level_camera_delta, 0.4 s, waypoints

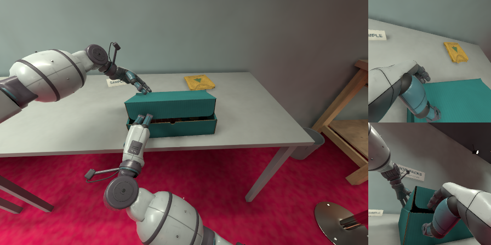R -173 402 413, -12 43 89, 40 -80 44, 50, tips 21 23 153, 29 92 154, 6 94 154. L -197 375 656, 72 63 -29, 5 -47 -88, 89, tips 23 -4 153, 30 -112 154, 6 -113 154. Base. Head -5 42. Camera 491, 0 67 74, 100 0 0

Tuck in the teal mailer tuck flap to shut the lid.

R500501502500500500502t500500500i500504501m500500500 L501505497507500501496t498497500i500503500m500502500 B500500500 E499499
